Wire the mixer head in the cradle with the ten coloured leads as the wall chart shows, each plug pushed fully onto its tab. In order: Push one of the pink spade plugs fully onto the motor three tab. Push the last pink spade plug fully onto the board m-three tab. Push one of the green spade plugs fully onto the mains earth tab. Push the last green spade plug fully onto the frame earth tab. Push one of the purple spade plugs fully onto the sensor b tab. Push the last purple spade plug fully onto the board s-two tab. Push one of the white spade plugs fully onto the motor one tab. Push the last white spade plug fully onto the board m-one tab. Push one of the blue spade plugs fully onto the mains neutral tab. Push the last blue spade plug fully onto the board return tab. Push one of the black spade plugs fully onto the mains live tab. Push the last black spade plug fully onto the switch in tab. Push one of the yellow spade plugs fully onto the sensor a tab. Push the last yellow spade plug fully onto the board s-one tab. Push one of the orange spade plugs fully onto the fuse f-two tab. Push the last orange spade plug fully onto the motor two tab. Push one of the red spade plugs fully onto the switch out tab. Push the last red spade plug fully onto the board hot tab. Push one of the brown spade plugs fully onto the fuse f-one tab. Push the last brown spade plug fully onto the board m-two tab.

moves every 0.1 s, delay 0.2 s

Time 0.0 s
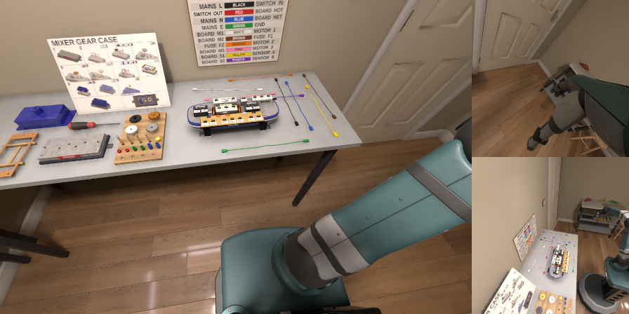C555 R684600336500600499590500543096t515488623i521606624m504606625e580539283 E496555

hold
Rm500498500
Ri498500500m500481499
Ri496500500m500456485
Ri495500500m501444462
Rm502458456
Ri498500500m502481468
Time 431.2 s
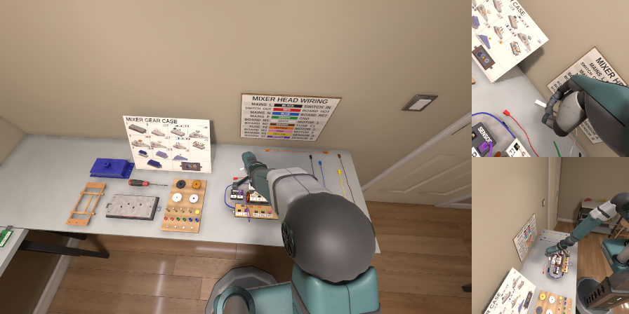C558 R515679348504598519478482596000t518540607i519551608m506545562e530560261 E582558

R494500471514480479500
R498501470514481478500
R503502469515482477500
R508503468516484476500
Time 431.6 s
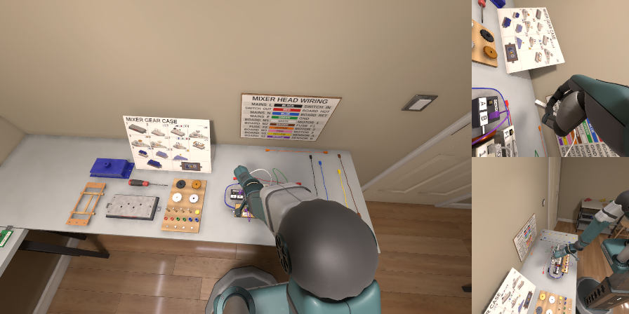C558 R513679337523587543443476579000t518540607i519551608m506545562e527557258 E582558

R514504468516486475500
R518505469515489476500
R520507471514492478500
R519511476512494481500
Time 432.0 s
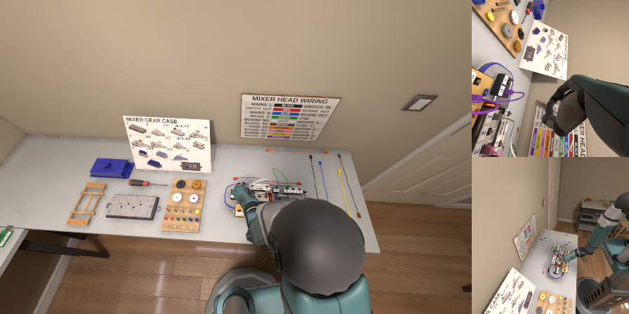C558 R517679324537564568419485557000t518540607i519551608m506545562e526559260 E582558

R516516481509496484500
R510517488506498489500
R506516494503499495500
R503511498501500498500
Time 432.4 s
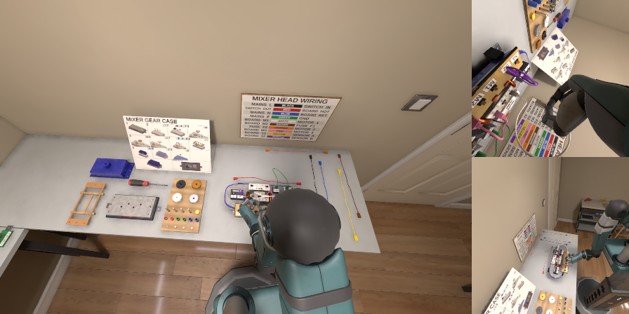C558 R524682314544539581412501548000t518540608i519551608m506545562e526570268 E582558

R501505499
hold
hold
R498492503499501503500
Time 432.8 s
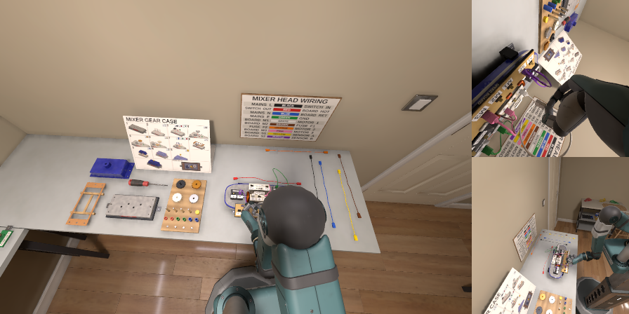C558 R526687312545534582412504547000t518540608i519551608m506545562e526576271 E582558

R495485507497501506500
R489483516493503512500
R483484524489505518500
R479487530486508523500
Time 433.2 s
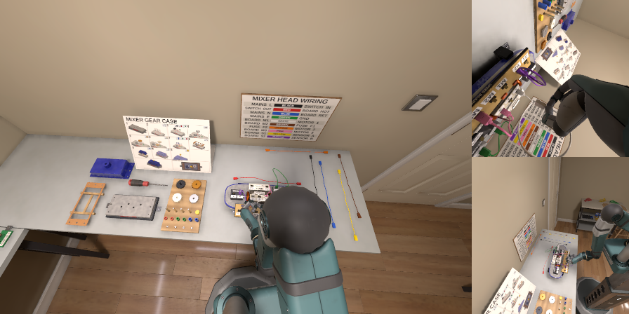C558 R525684314545538581412501548000t518540608i519551608m506545562e526572269 E582558

R478490532484510524500
R482492532484512524500
R487493531485514523500
R492496530485516523500
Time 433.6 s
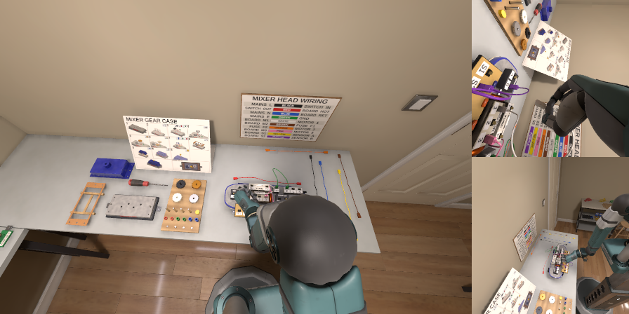C558 R516679327535568564422484560000t518540608i519551608m506545562e526558259 E582558

R497498529485517522500
R501499527486518521500
R503500527487519520500
R504501527487520520500
